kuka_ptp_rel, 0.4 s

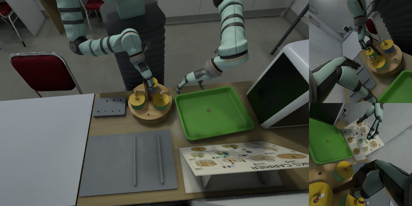R joints 17 16 -44 112 28 -100 74, 385 -48 205, 0 0 -100, 99 17 0, 39, tips 13 13 104, 20 65 105, 5 65 105. L joints 62 29 -54 53 127 -89 -53, 526 93 267, 0 0 -100, 23 97 0, 81, tips 13 10 103, 17 -88 105, 3 -90 106. Torso joints 395. Base. Camera 829 -149 756, -51 14 -85, 33 94 -4

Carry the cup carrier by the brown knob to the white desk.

R: GRIP(31.8)
R: SET_thumb({thumb_x 0.0, thumb_y -1.8, thumb_z 0.0})
R: SET_index({index_x 0.0, index_y -7.4, index_z 0.0})
R: SET_middle({middle_x 0.0, middle_y -6.4, middle_z 0.0})
L: PTP_REL {A1 0.02, A2 -0.05, A3 0.00, A4 -0.11, A5 0.02, A6 -0.03, A7 -0.04}
